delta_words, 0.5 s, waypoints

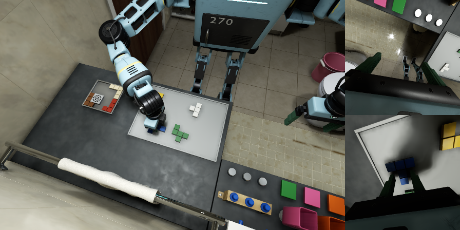R -89 763 326, 0 100 1, 33 -1 94, 40. L 423 551 231, 0 100 0, -98 0 21, 110. Base. Camera 803, -2 90 44, 100 2 0

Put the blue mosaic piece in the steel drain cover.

R left 1 down 18 away 1 tipaway 0 L right 0 B500500500
